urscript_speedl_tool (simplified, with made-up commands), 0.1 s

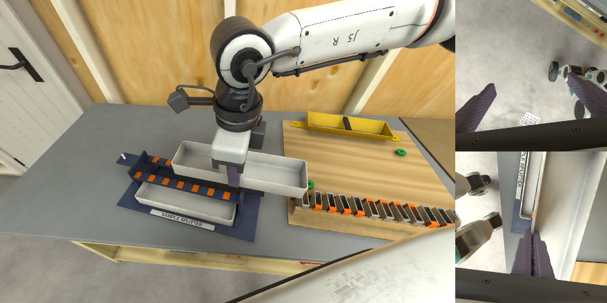R 15 340 220, 1 100 0, 23 0 97, 2. L -462 304 -106, 0 100 0, 83 0 56, 128. Base. Head -17 48. Camera 540, 0 75 66, 100 0 0

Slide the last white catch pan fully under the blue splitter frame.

right: speedl(in_tool([0.178, -0.153, 0.025, 0.00, 0.01, 0.05]), a=5)
right: rq_move(254)
left: speedl(in_tool([0.000, 0.000, 0.000, 0.00, 0.00, 0.00]), a=5)
left: rq_move(0)
set_base([0.000, 0.000, 0.00])
set_head([0.00, 0.00])
